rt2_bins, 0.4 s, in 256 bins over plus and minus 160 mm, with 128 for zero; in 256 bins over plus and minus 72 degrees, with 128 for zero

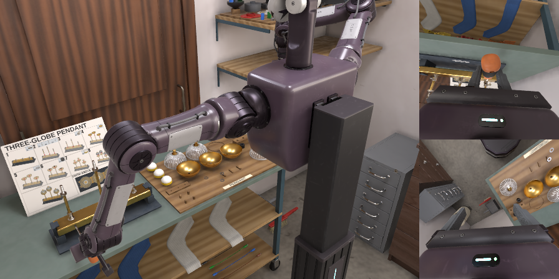R 425 -367 365, -7 -3 -100, 48 88 -6, 110. L 320 626 94, 69 -2 -73, -1 100 -3, 32. Base. Camera -572 752 933, 72 -50 -49, -59 -81 -4

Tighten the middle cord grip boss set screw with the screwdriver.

0 128 127 128 128 128 128 0 129 128 128 128 128 128 255 128 128 128
